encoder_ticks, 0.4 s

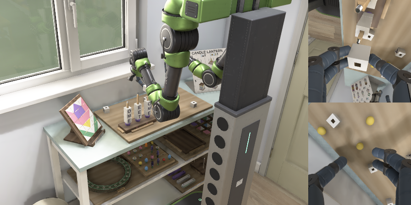R joints -5 18 96 -22 -80 -148, 621 -210 201, 0 0 -100, -88 48 0, 43, tips 0 -30 145, 12 29 146, -12 29 147. L joints -11 4 120 9 -90 -154, 479 70 237, -16 -37 -91, 98 4 -19, 26, tips 0 22 144, 12 -21 146, -12 -22 146. Torso joints 686. Base. Camera -824 1084 1075, 67 -55 -49, -62 -78 3
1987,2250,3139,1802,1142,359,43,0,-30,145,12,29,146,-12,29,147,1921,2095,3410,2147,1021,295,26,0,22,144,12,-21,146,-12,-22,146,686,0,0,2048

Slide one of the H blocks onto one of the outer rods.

1987,2250,3139,1802,1143,359,42,0,-30,145,12,29,146,-12,29,147,1931,2083,3414,2189,1020,255,11,0,6,138,12,-7,142,-12,-7,141,686,0,0,2048
